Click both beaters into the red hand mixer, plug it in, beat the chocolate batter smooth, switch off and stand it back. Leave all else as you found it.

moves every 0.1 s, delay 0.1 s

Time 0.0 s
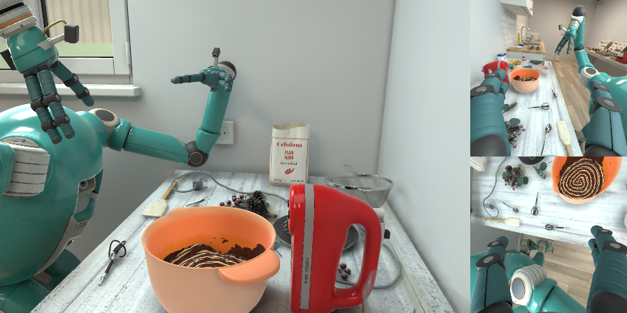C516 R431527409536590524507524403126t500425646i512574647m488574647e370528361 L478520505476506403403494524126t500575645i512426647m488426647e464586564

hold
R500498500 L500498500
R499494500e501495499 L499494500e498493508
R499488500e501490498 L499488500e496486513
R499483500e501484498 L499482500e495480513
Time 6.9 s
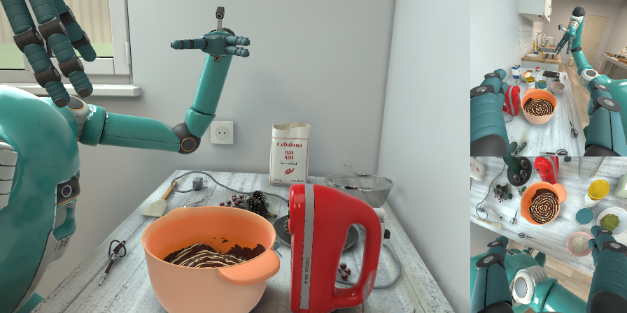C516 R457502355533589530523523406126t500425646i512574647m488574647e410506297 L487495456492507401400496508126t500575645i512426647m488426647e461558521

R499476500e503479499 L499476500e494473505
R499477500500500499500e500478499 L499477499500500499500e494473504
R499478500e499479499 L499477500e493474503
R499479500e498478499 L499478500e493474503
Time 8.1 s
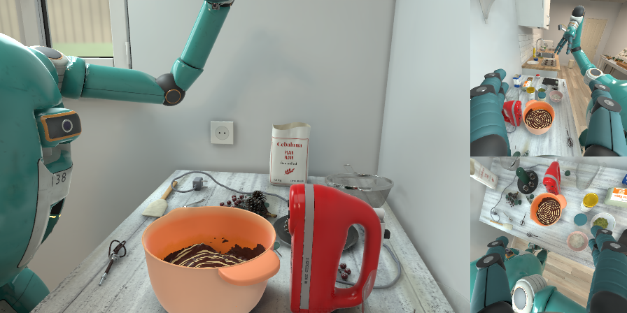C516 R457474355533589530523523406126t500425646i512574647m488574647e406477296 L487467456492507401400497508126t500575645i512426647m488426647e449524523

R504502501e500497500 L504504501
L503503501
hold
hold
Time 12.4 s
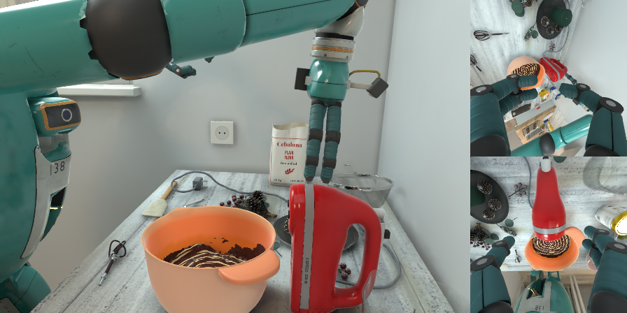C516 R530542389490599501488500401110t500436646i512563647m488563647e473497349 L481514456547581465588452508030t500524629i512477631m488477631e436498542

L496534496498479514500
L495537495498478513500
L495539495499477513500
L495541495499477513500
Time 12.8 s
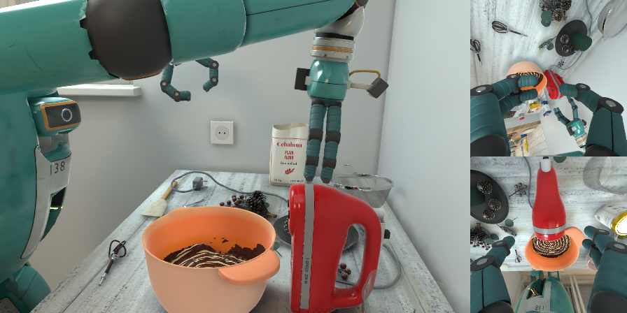C516 R530542389490599501488500401110t500436646i512563647m488563647e473497349 L479530454539589478588471538030t500524629i512477631m488477631e442502537

L495543495499477512500
L495545494499476511500
L495546494500476511500
L494546494500476511500
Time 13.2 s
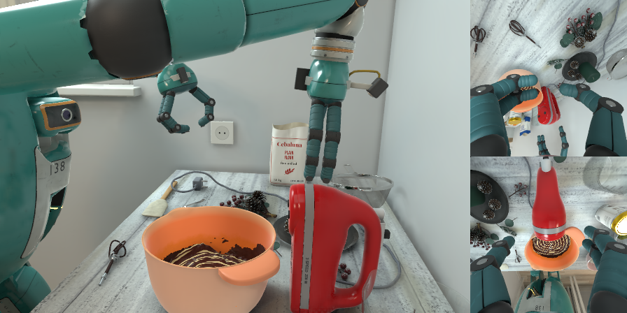C516 R530542389490599501488500401110t500436646i512563647m488563647e473497349 L476550452528595489572486568030t500524629i512477631m488477631e446511530

L494546494500476510500
L495547495500476510500
L495547495500475511500
L495547494500475511500
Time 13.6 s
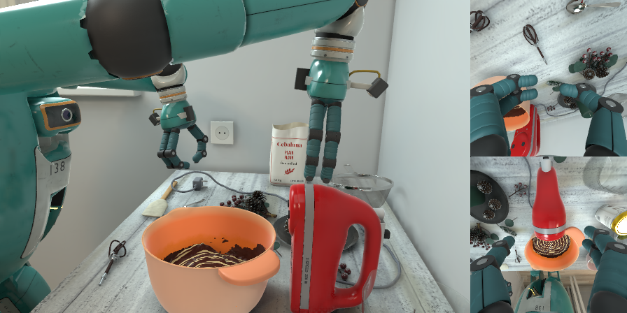C516 R530542389490599501488500401110t500436646i512563647m488563647e473497349 L474568451517598497549495587030t500524629i512477631m488477631e448524524

L495547494500476510500
L495546495499477510500
L496534496499483508500
L498516498500492504500
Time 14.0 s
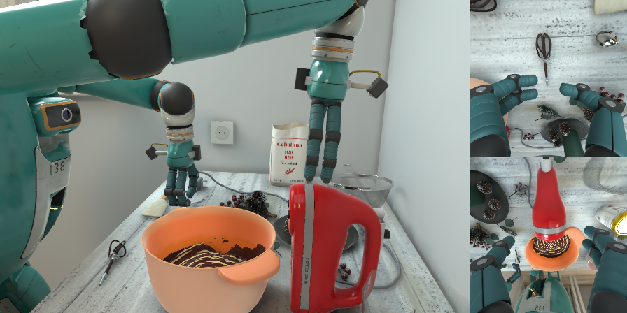C516 R530542389490599501488500401110t500436646i512563647m488563647e473497349 L471590448500600500513500599030t500524629i512477631m488477631e447536519

hold
hold
R500503500 L500501500
R501515499 L502510499
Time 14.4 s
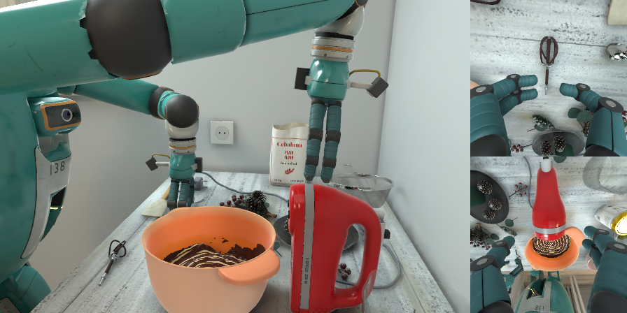C516 R530542389490599501488500401110t500436646i512563647m488563647e473497349 L471590448500600500512500599030t500524629i512477631m488477631e447536519

R502529499 L504520498
R502536499 L504525498
R501537500 L503523499
R500537500 L502518499
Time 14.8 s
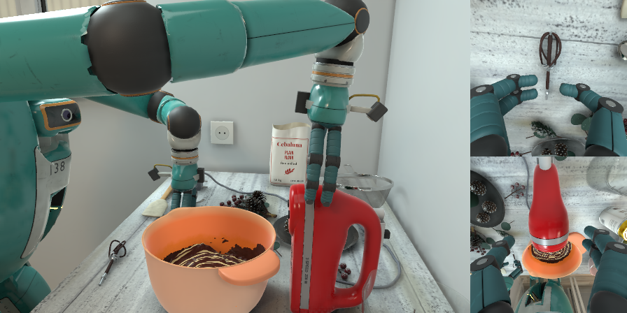C516 R531554388490599501488500401110t500436646i512563647m488563647e474504347 L473599448499600500512500599030t500524629i512477631m488477631e446541517

R500537500 L501514499
R501531500 L500512499
R501522500 L500510500
R500516500 L500506501
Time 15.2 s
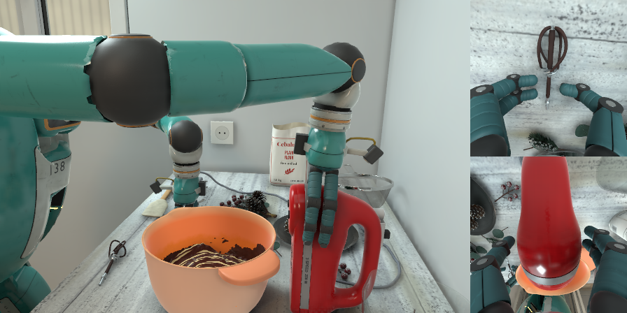C516 R531568388490599501488500401110t500436646i512563647m488563647e474510347 L473605447500600500512500599030t500524629i512477631m488477631e445543516

R499513500
R500508500
L500500500
R500500500
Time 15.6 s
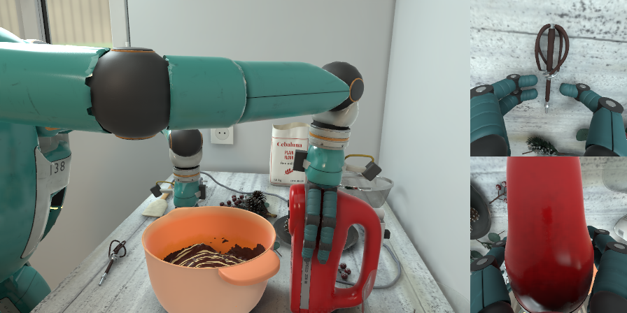C516 R531573388490599501488500401110t500436646i512563647m488563647e474512347 L473606447500600500512500599030t500524629i512477631m488477631e445543516

hold
hold
R500502500 L500502500
R500504500 L500504500
hold
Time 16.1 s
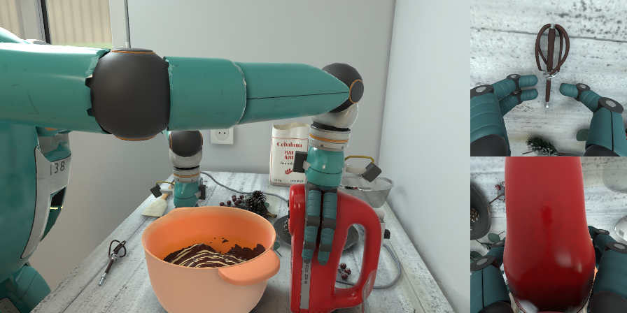C516 R530574388490599501488500401110t500436646i512563647m488563647e473512347 L473606447500600500512500599030t500524629i512477630m488477630e445544516

hold
Lt500500501
hold
R501500500 Lm500499501
R501502500 Li500499501
R501504500
R500503500
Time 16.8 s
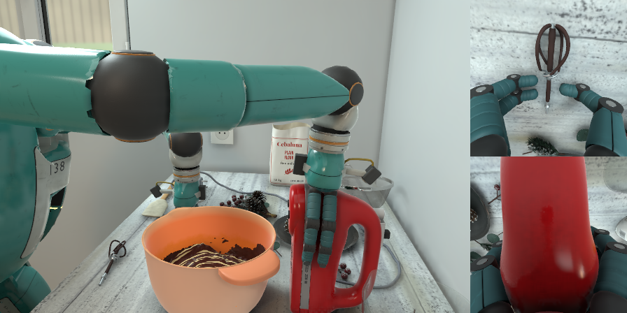C516 R531575388490599501488500401110t500436646i512563647m488563647e474513347 L473606447500600500512500599030t500524629i512477630m488477630e445544516

R500502500 Li500499502m500499502
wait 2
R500504500
R500506500 Lt500500501
hold
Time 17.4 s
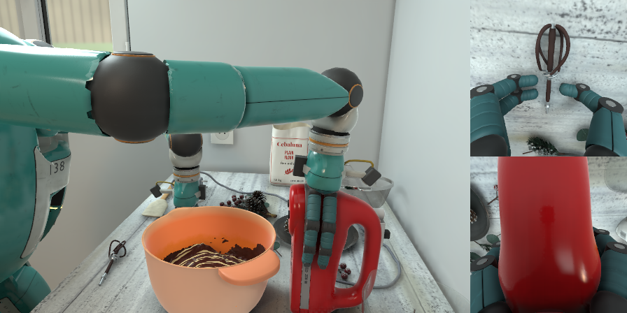C516 R531575388490600501488500401110t500436646i512563647m488563647e473513347 L473606447500600500512500599029t500524629i512477631m488478631e445544516

hold
Rt500517501i500483501m500483501 Lm500498501
Rt500518501i500482501m500482501
Li500498501
Rt500504500i500496500m500495500
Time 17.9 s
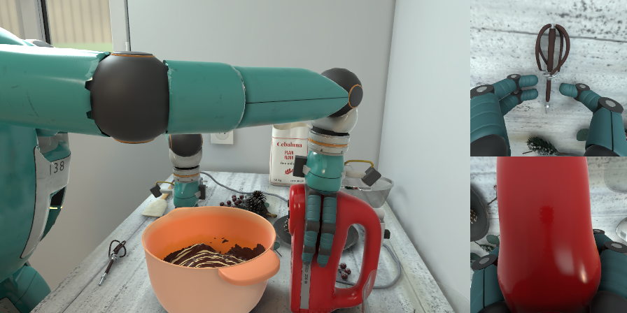C516 R531575388490600501488500401082t500450647i512549647m488550647e474513347 L473606447500600500512500599029t500524630i512477631m488477631e445544516

Ri500501500m500499500
Rt500499500i500502500 Lt500501501
Rt500499500
hold
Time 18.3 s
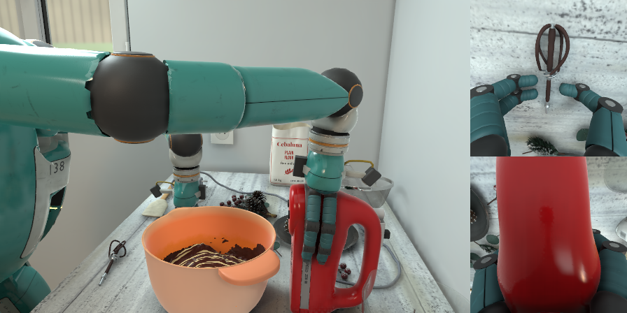C516 R531575388490600501488500401082t500451647i512549647m488549647e474513347 L473606447500600500512500599029t500524629i512477630m488477630e445544516

hold
L500500500t500496501i500504501m500504501
L500497500t500495500i500505500m500505500
L500497500i500505500m500505500
L501498500t500497499i500506499m500506499
Lt500498500i500505500m500505500
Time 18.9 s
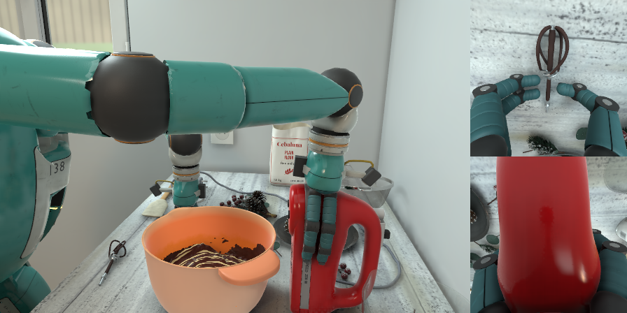C516 R531575388490600501488500401082t500450647i512549647m488549647e473513347 L473605447500600500512500599019t500519630i512482631m488482631e445543516

Lt500498500i500505500m500505500
Lt500497500i500505500m500505500
Lt500496500i500505500m500505500
Lt500496500i500505500m500505500
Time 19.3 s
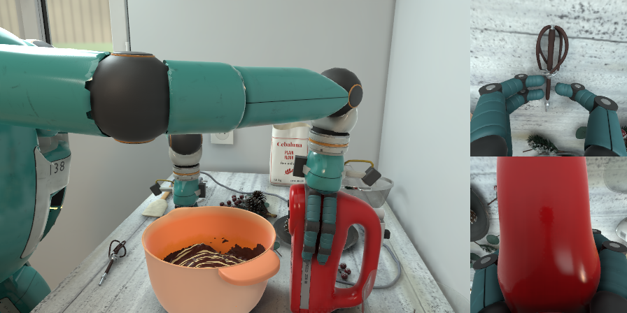C516 R531575388491600501488500401082t500450647i512549647m488549647e473513347 L473605447500600500512500599012t500517630i512488631m488488631e445543516

Lt500496500i500505500m500505500
Lt500496500i500505500m500505500
Lt500495500i500505500m500505500
Lt500495500i500500499
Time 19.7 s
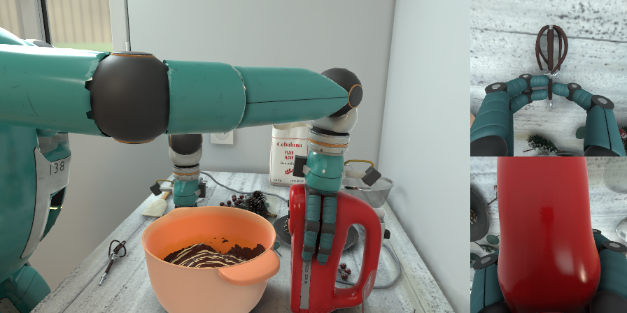C516 R531575388491600501488500401082t500450647i512549647m488549647e473513347 L473605447500600500512500599002t500512630i512493631m488493631e445543516

Lt500496497i500504498m500503498
Lt500488490i500511492m500511492
Lt500486488i500513491m500513490
L500498500t500486490i500513492m500513491
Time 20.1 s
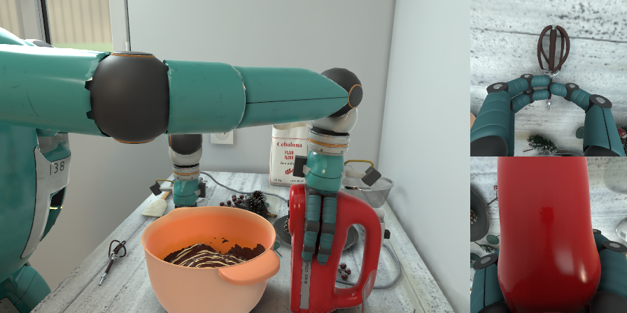C516 R531575388490600501488500401082t500450647i512549647m488549647e473513347 L473605447500600500512500599000t500510629i512494630m488494631e445543516

L500495500
L501493500t500485489m500514491
L501493500i500513492
L501490500
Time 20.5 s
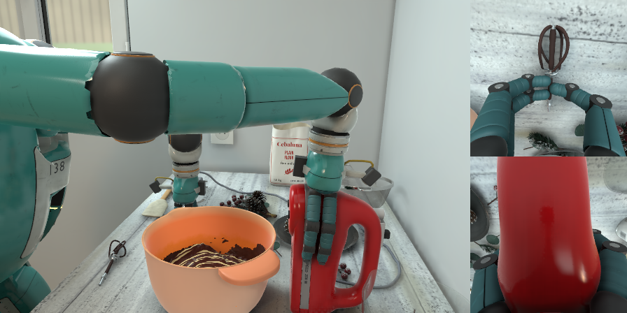C516 R531575388490600501488500401082t500450647i512549647m488549647e473513347 L473602447500600500512500599000t500510630i512495630m488495630e445542517

L501487500t500484488m500515491
L500484500
L500484500t500483487i500514491m500515490
L501490500
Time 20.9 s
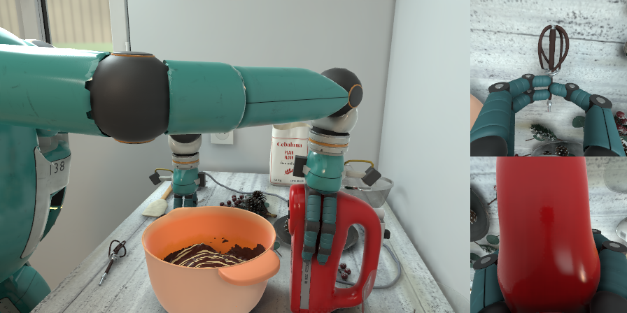C516 R531575388490600501488500401082t500450647i512549647m488549647e473513347 L473596447500600500512500599000t500510630i512495631m488495631e447539517

Lt500482486i500515490m500516489
hold
Lt500481484m500516488
hold
Li500516489m500517488
Rt500521499i500482500m500482500
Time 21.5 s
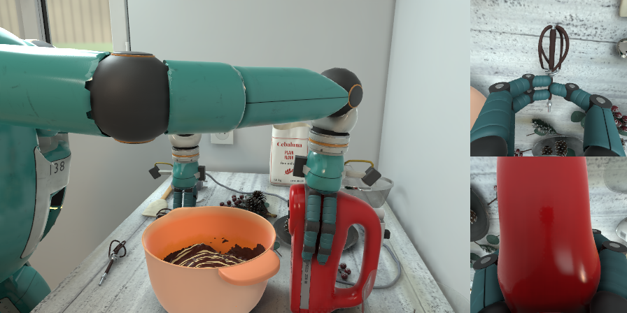C516 R531575388490600501488500401081t500451647i512549647m488549647e473513347 L473595447500600500512500599000t500510630i512495631m488495631e447539517

Rt500522499i500480500m500479500 Lt500480483i500517488m500518487
Rt500518499m500480499
Ri500488499 Lt500479482
Rm500481499
Lt500478481i500518487m500519486
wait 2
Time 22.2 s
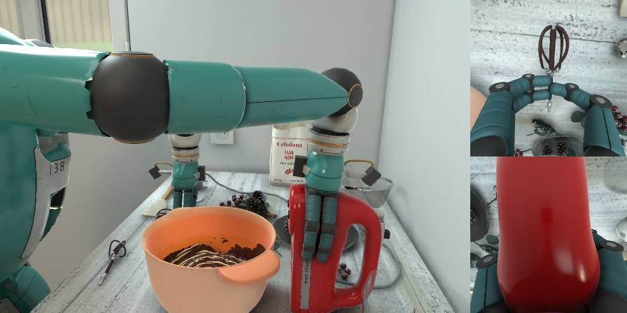C516 R531575388491600501488500401072t500455647i512543648m488546647e473513347 L473595447500600500512500599000t500510630i512495631m488495631e447539517

hold
hold
Rt500514497i500489498m500489499 L502479493493503503500
Rt500531492i500476495m500476496 L504458485485505507500e502485507
Rt500544484i500465491m500464492 L505449483482505508500
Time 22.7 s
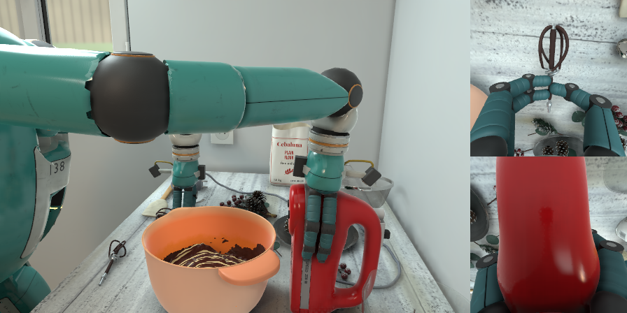C516 R531575388490600501488500401072t500456646i512543647m488546647e473513347 L473586444495599489516511598000t500510630i512495631m488495631e447535519

Rt500543486 L505451482482504508500
L506456480483504508500
L507460477483504507500
L510467474484502505500
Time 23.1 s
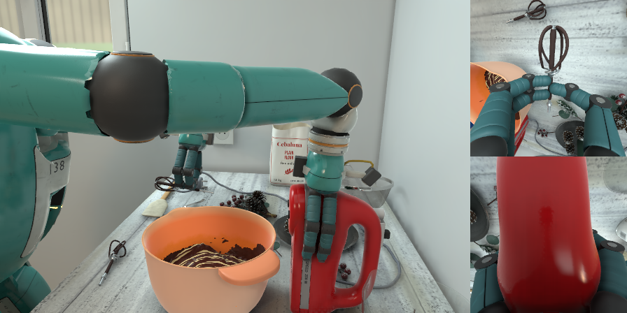C516 R531575388491600501488500401071t500457646i512543647m488546647e473513347 L475568436484593467518535592000t500510630i512495631m488495631e449531517

L512475470485501504500
L514483465486499503500
L516490462487497502500
L519497458488496500500
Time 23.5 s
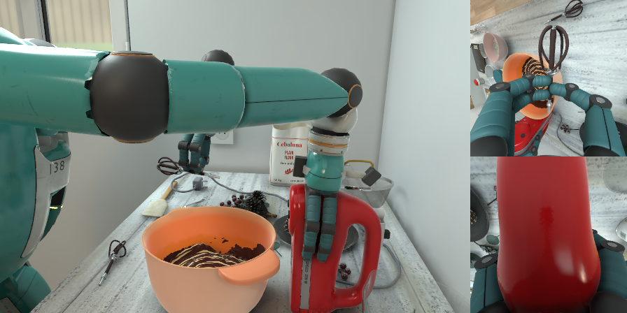C516 R531575388491600501488500401071t500457646i512543647m488546647e473513347 L481557419480582446515557581000t500510630i512495631m488495631e452532509

L521504454488495499500
L522507453488494499500
L522508453489494498500
L522508453490494498500
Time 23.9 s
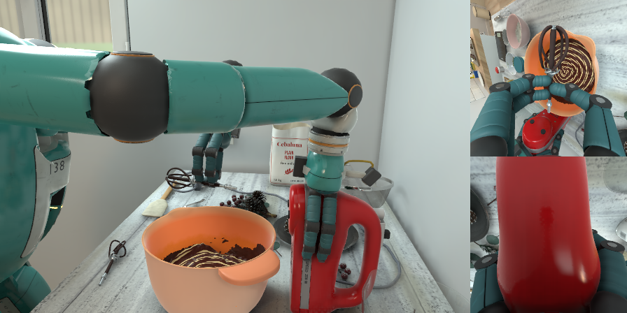C516 R531575388491600501488500401071t500457646i512543647m488546647e473513347 L489559401484572433511569572000t500510630i512495631m488495631e453536495

L523508456490494498500
L525506471493496499500
L525503485497498499500
L516501495
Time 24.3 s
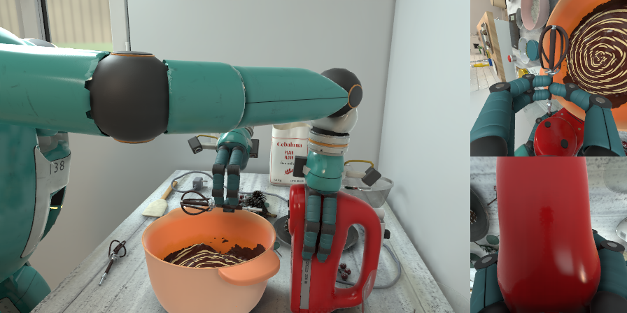C516 R531575388491600501488500401071t500457646i512543647m488546647e473513347 L501561385490564424508577564000t500510630i512495631m488495631e454535481

L506501499
hold
hold
L503502500500498498500
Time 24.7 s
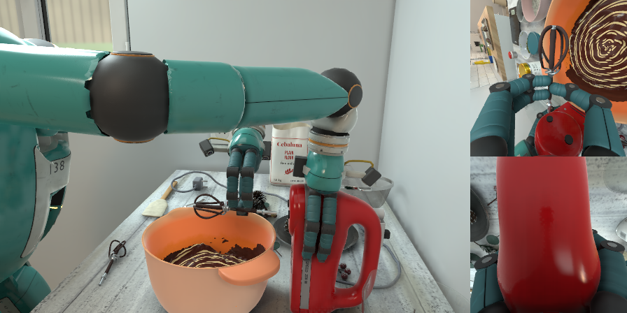C516 R531575388491600501488500401071t500457646i512543647m488546647e473513347 L502561385491564424508577564000t500510630i512495631m488495631e454534480

L507503501499497497500
L509502500
L510501499
L509500498
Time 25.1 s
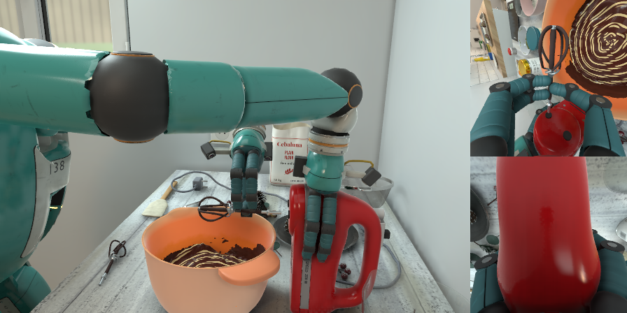C516 R531575388491600501488500401071t500457646i512543647m488546647e473513347 L506562385494564423509577563000t500510630i512495631m488495631e454534480

L509500499
L509501500
L510501499
L510500498
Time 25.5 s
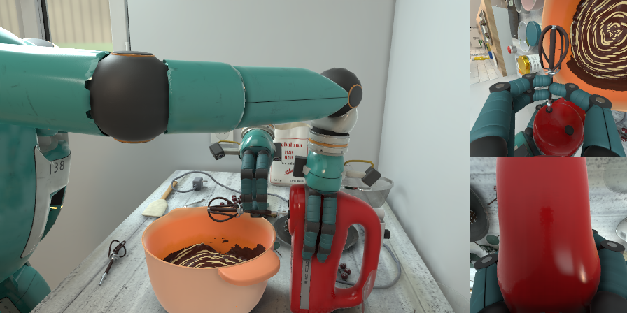C516 R531575388491600501488500401071t500457646i512543647m488546647e473513347 L509562384494564423509577563000t500510630i512495631m488495631e455532476

R498505501 L509500499
R497505501 L508500499
R496505501 L509499500i500518485
R495505502 L511500500
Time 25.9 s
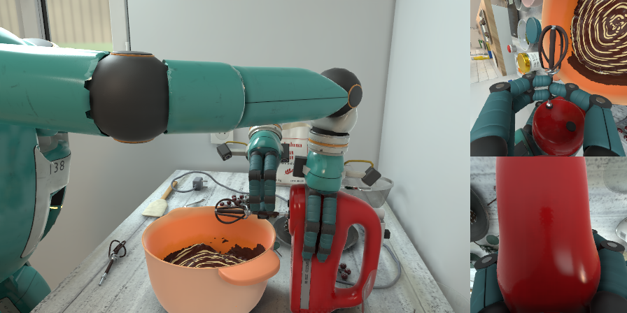C516 R531575388491600501488500401071t500457646i512543647m488546647e473513347 L511562383493564423509577563000t500510630i512495631m488495631e455529472

L511500501
L510500502
hold
R495506503 L506500503
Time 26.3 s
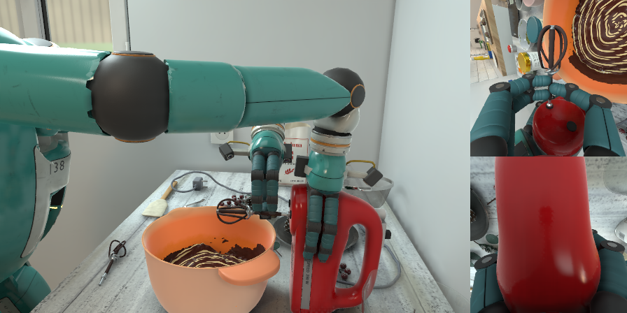C516 R531575388490599501489500401071t500457646i512543647m488546647e474513348 L512562383493564423508577563000t500510630i512495631m488495631e455528471

R496506502 L501500504
R498506502 L497500504
L495500503
L495499501
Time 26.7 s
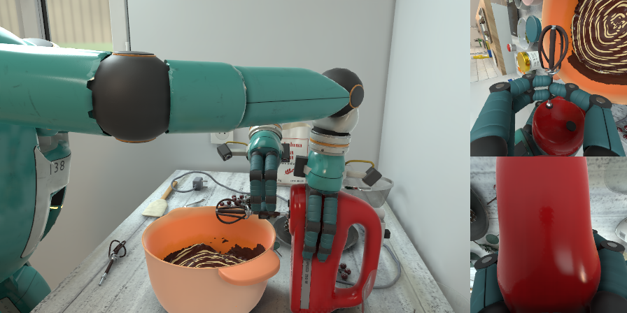C516 R531575389490600501488499401071t500457646i512543647m488546647e473513347 L511562384495564423508577564000t500510630i512495631m488495631e455531475

R500505499
hold
hold
L498499500t500488491i500510493m500510493
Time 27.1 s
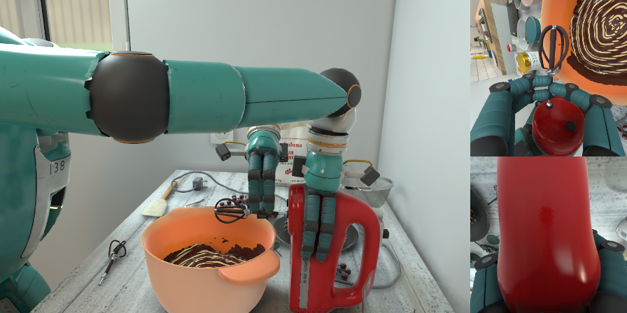C516 R530575389491600501487500401070t500457646i512543647m488546647e473513347 L511562384495564423509577563000t500510630i512495631m488495631e455531475

L499499499t500499500i500501500m500501500
L501499499t500502500i500499500m500499500
L502498500t500503500i500497500m500497500
L502493508t500504499i500496500m500495500
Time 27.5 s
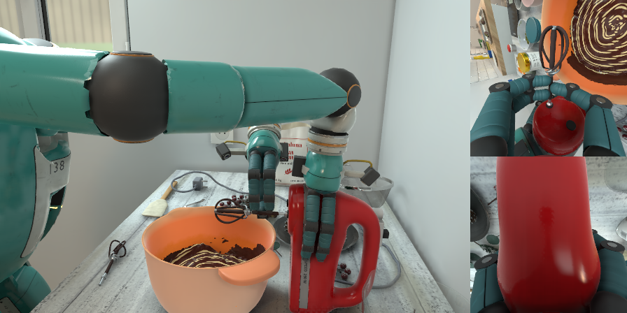C516 R530575389491600501487500401070t500457646i512543647m488546647e473513347 L511562384494564423509577563001t500512631i512494631m488494631e455530474

L503487516t500507499i500490500m500490500
L502485521501500500500t500513499i500484500m500484500
L497485520502502499500t500509500e502500518
L483488517505508496500
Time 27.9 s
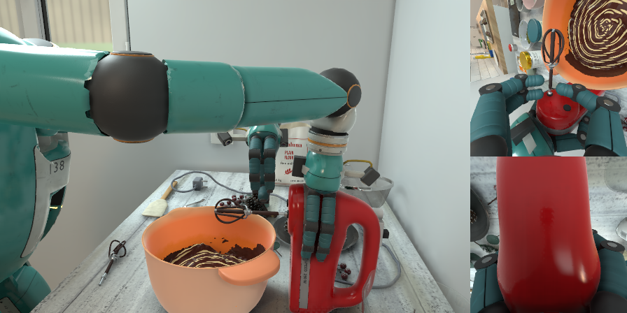C516 R530575389491600501487500401070t500457646i512543647m488546647e473513347 L510555393494566425512575565027t500524630i512479631m488479631e456529482

L469492514508513493500
L458494512511517491500
L452496511512519490500
L450496511513520490500
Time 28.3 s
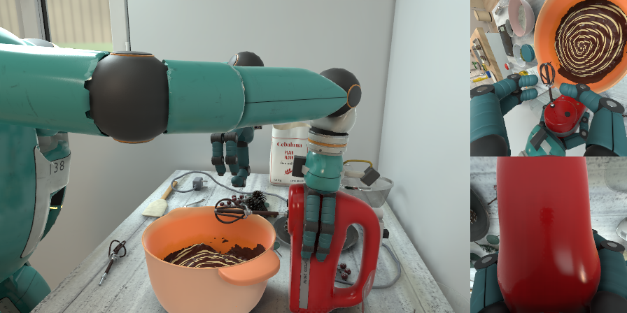C516 R530575389491600501487500401070t500457646i512543647m488546647e473513347 L490552398487578439539561570030t500524630i512477631m488477631e456529491

L450496511513521490500
L451499510513521490500
L454504510513521490500
L457509510512521491500
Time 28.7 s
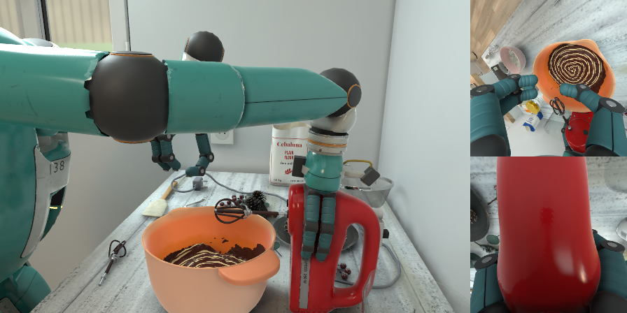C516 R530575389491600501487500401070t500457646i512543647m488546647e473513347 L472552403485589457564542564030t500524630i512477631m488477631e457524494

L460514510511521491500e500499497
L463521510510521491500
L466527510510521492500
L469532510509521493500
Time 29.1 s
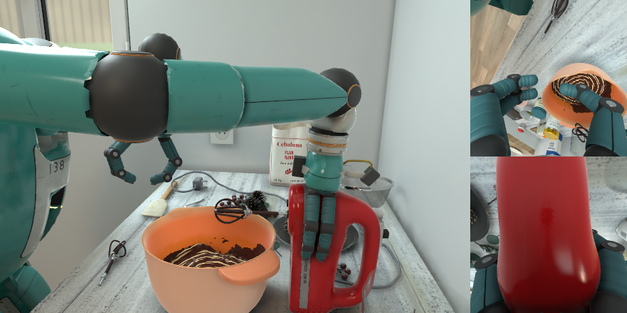C516 R530575389491600501487500401070t500457646i512543647m488546647e473513347 L453563408488597479588520543030t500524630i512477631m488477631e457525493

L472537510509521492500
L474542510509521492500
L475544510508521493500
L475544510508521493500
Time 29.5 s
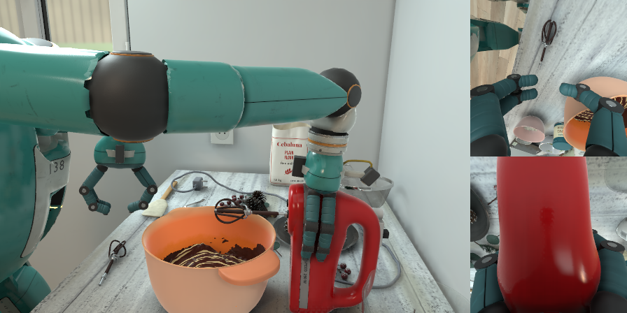C516 R530575389491600501487500401070t500457646i512543647m488546647e473513347 L442581413495600494599506514030t500524630i512477631m488477631e456530491

L477541509507519493500
L486526506504512496500
L496509502
hold
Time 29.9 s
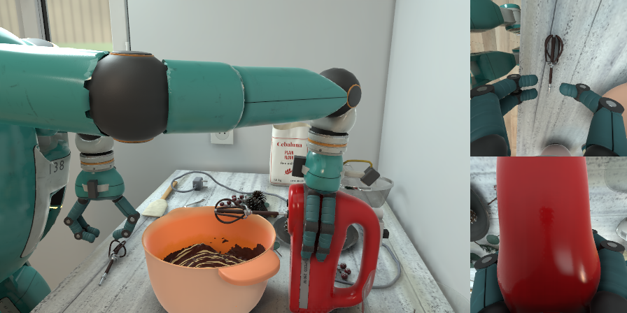C516 R530575389491600501487500401070t500457646i512543647m488546647e473513347 L436590415500600499600500499030t500524630i512477631m488477631e455533488

hold
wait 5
L503511498
L504522496
L504526496
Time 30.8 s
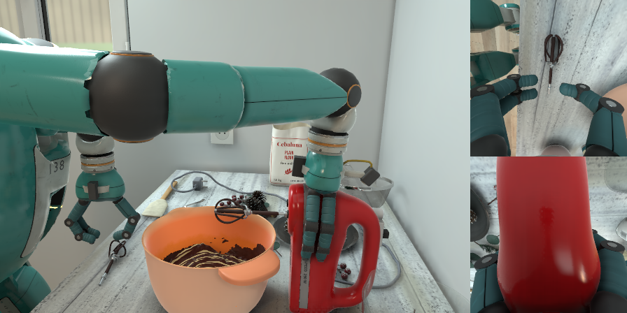C516 R530575389491600501487500401070t500457646i512543647m488546647e473513347 L437593415500600499600500500030t500524630i512477631m488477631e454535488

L504525496500501500500
L502520498
L501515499
L501512499
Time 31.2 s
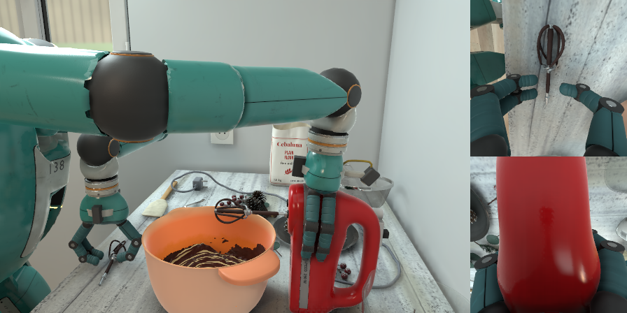C516 R530575389491600501488500401070t500457646i512543647m488546647e473513347 L438603414500600500600500499030t500524630i512477631m488477631e452540487

L501511500
L501507500
hold
L501502500
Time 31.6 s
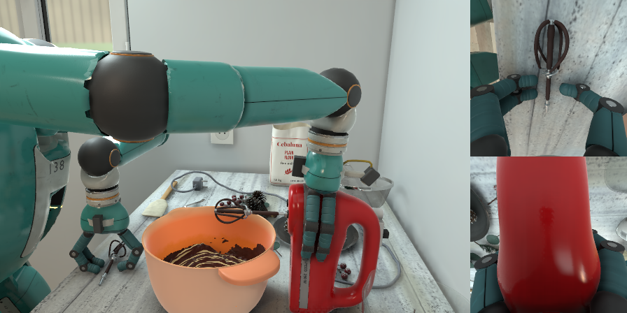C516 R530575389491600501487500401070t500457646i512543647m488546647e473513347 L438606413500600500600500499030t500524629i512477631m488477631e452541487

Li500499500
Lt500494500i500504500m500504500
L501499500i500505500m500505500
L501496500
Lt500497500i500505500m500505500
Li500505500m500505500
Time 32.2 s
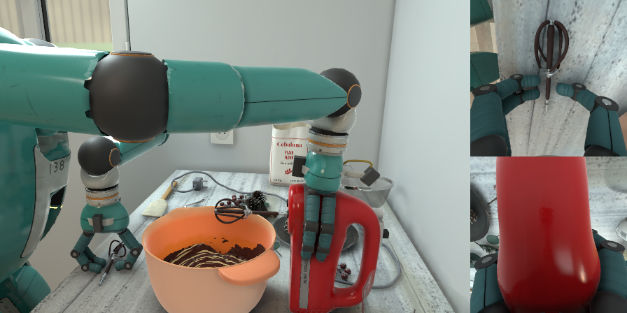C516 R530575389491600501488500401070t500457646i512543647m488546647e473513347 L438605413500600499600500499020t500518630i512482630m488481630e452541487

Lt500498500i500505500m500505500
Lt500497500i500505500m500505500
Lt500496500i500505500m500505500
Lt500496500i500505500m500505500
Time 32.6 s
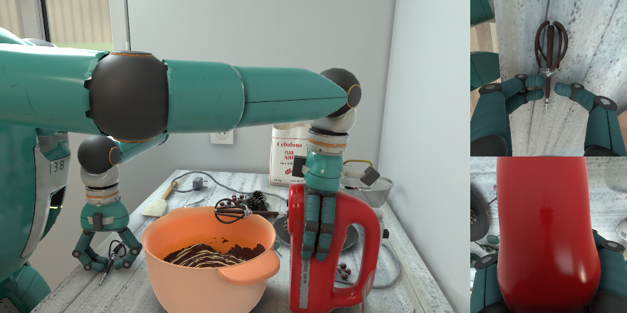C516 R530575389491600501487500401070t500457646i512543647m488546647e473513347 L438605413500600499600500499011t500516630i512488630m488487631e452540487

Lt500496500i500505500m500505500
Lt500496500i500505500m500505500
Lt500496500i500505500m500505500
Lt500498500i500499500
